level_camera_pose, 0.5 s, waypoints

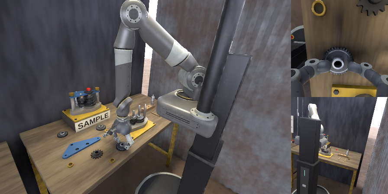R -90 570 625, 0 100 0, -79 0 61, 33, tips 0 -29 158, 30 124 157, 0 27 160, -30 124 157. Base. Camera 589, 3 37 93, 100 -9 0
R478643406500600500421500561033t500500500i500500500m500500500r500500500 B500500500

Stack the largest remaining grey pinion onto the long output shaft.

R478644406500600500421500561030t500500499i500500499m500497500r500500499
